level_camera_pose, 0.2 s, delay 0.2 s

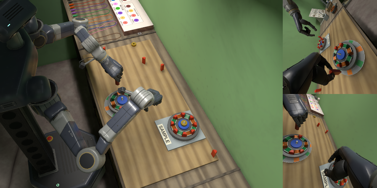R 38 1013 723, 0 100 1, 42 0 91, 12, tips 15 28 124, 15 67 125, 7 43 74, -10 40 66, -21 39 60. L -123 1074 943, 26 94 23, -66 0 75, 2, tips 15 -34 124, 16 -58 125, 7 -45 62, -10 -42 56, -22 -41 51. Base. Camera 2011, 0 79 62, 100 0 0
R509753431500600501542500591012t500500500i500500500m500500500r500500500l500500500 L469768486526594523434500575002t500500500i500500500m500500500r500500500l500500500 B500500500

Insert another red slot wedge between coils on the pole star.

Rl500500499 L466774476526594523433500574000t501487496i502511496
